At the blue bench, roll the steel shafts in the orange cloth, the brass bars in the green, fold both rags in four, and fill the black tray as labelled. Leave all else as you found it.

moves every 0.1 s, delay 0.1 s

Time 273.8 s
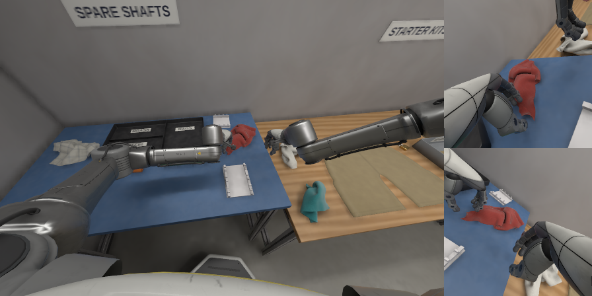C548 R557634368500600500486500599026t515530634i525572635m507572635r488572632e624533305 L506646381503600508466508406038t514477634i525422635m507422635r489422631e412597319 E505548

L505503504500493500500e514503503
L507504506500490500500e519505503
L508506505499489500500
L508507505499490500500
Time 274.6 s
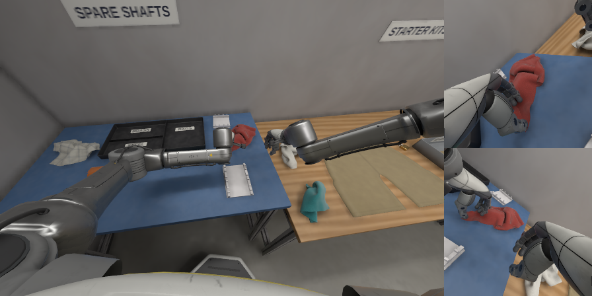C548 R557634368500600500486500599026t515530634i525572635m507572635r488572632e624533305 L510652384502600507484507402038t514477634i525422635m507422635r489422631e422601320 E505548

L499504499
L499504499
hold
hold
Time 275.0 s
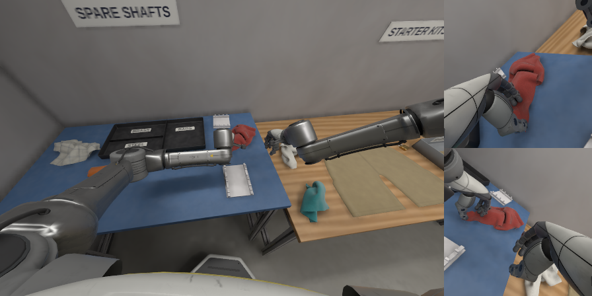C548 R557634368500600500486500599026t515530634i525572635m507572635r488572632e624533305 L510653385501600507485507401038t514476634i525422635m507422635r489422631e423602320 E505548

L499504500500500500500t501496500i500503500m500503500r500504500
L499504500499500500500t501495500i500504500m500505500r500505500
L499503501498500500500i500504500r500505500
L500503502498500500500t501494500i500504500m500505500r500505500
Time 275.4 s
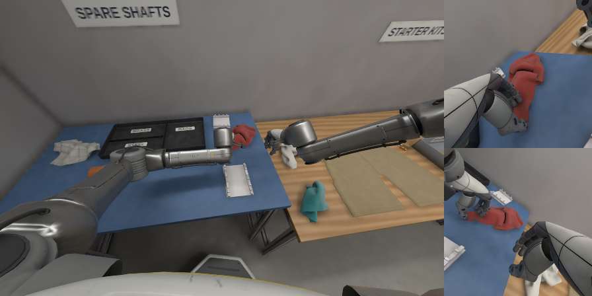C548 R557634368500600500486500599026t515530634i525572635m507572635r488572632e624533306 L510653385501600504485505401033t514476635i525426635m507426635r489426631e423601321 E505548

L500503504t500499499i500504500m500505500r500505500
L500503504i500504500m500505500r500505500
L500503504i500504500m500505500r500505500
L499503504501500500500t500497500i500504500m500505500r500505500
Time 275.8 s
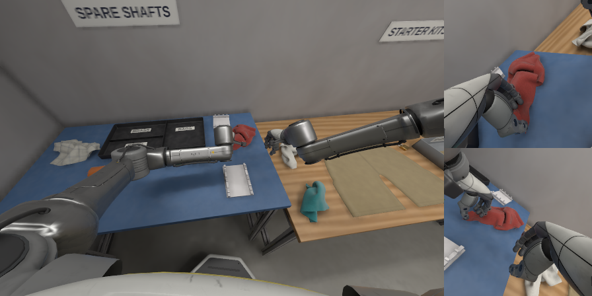C548 R557634368500600500486500599026t515530634i525572635m507572635r488572632e624533305 L510653386501600503485503401032t514479634i525430635m507432635r489432631e424601321 E505548

L499502505t500498500i500505500m500504500r500505500
L499502505i500505500m500504500r500505500
L499503505i500505500m500504501r500505500
L499503505i500505500m500504501r500505500
